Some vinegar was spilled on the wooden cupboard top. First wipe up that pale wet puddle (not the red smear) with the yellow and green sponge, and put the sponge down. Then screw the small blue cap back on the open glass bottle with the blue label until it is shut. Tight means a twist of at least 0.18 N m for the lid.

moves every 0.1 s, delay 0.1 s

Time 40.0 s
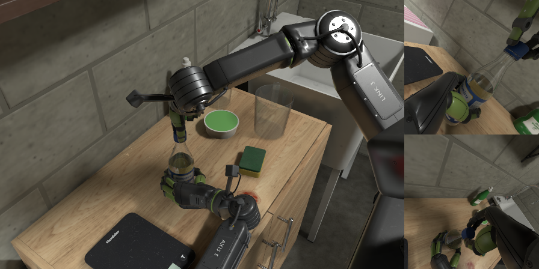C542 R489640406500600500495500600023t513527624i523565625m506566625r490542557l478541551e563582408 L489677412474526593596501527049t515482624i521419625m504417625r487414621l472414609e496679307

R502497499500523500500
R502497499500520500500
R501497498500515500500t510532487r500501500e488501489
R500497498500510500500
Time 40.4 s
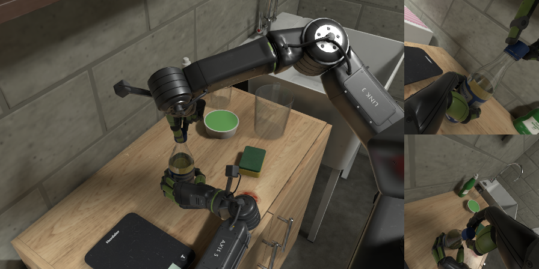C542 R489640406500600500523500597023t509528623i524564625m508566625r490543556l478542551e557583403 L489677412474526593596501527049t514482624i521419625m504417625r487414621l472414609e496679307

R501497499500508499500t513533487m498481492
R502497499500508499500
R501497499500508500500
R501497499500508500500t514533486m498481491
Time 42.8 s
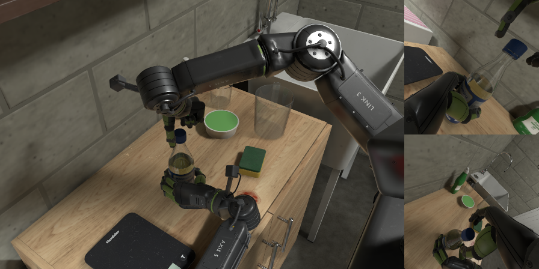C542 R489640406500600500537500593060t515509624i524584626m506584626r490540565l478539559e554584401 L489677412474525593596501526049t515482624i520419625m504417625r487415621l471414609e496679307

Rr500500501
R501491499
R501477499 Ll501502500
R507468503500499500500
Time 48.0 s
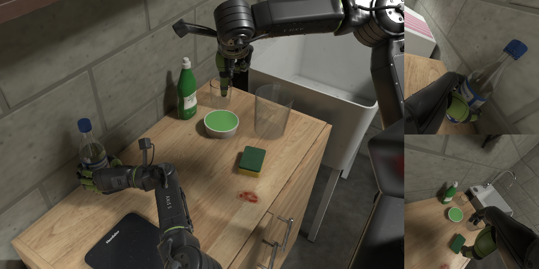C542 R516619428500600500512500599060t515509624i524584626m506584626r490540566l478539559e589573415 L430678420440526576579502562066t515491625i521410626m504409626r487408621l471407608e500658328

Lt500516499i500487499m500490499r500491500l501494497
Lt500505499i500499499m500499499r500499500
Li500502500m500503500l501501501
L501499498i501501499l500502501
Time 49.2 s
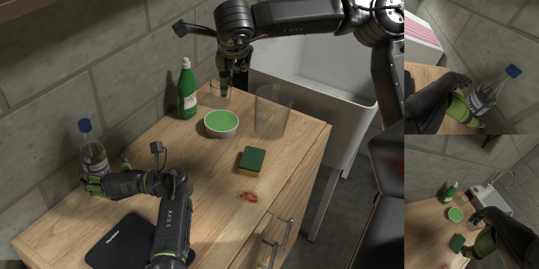C542 R516619428500600500512500599060t515509624i524584626m506584626r490540566l478539559e589573415 L440668407440526576579501562091t516506624i521400625m504401625r487400621l473402605e488666312

L517467477
L514471480e490495490
L510478485
L505488491
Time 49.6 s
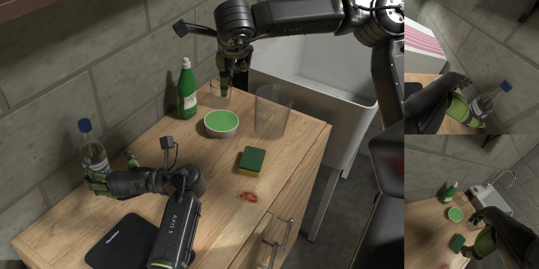C542 R516619428500600500512500599060t515509624i524584626m506584626r490540566l478539559e589573415 L447656399440526576579501562090t516506624i521401626m504401625r487400621l473402605e484665306

hold
hold
L500498499
hold
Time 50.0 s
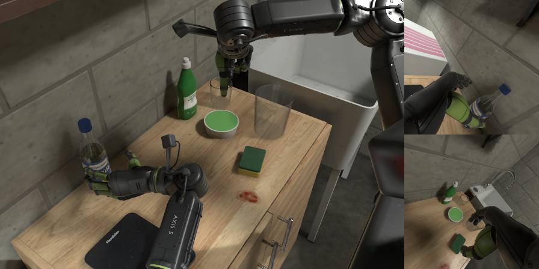C542 R516619428500600500512500599060t515509624i524584626m506584626r490540566l478539559e589573415 L447656398440526576579501562090t516506624i521401626m504401625r487400621l473402605e484665306

hold
hold
hold
hold
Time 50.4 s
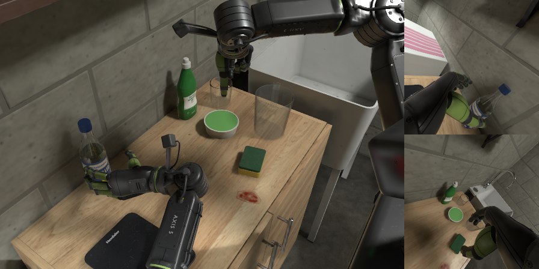C542 R516619428500600500512500599060t515509624i524584626m506584626r490540566l478539559e589573415 L447655398440525576579501562090t516506624i521401626m504401625r487400621l473402605e484664306

hold
hold
hold
hold
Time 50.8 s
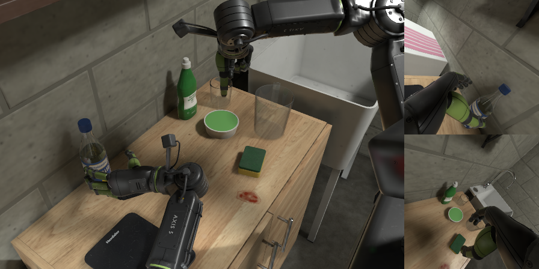C542 R516619428500600500512500599060t515509624i524584626m506584626r490540566l478539559e589573415 L447655398440525576579501562090t516506624i521401626m504401625r487400621l473402605e484664306

hold
hold
hold
hold
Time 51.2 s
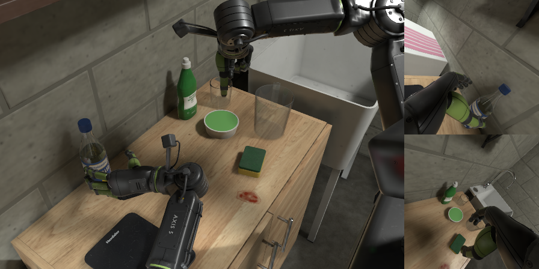C542 R516619428500600500512500599060t515509624i524584626m506584626r490540566l478539559e589573415 L447655398440525576579501562090t516506624i521401626m504401625r487400621l473402605e484664306

hold
hold
hold
hold
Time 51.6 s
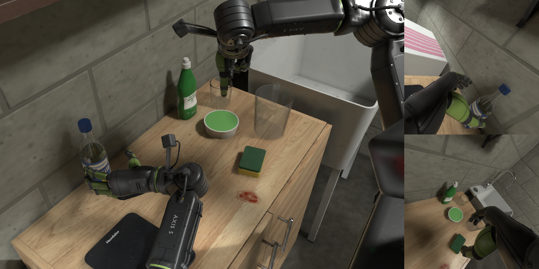C542 R516619428500600500512500599060t515509624i524584626m506584626r490540566l478539559e589573415 L447655398440525576579501562090t516506624i521401626m504401625r487400621l473402605e484664306

done
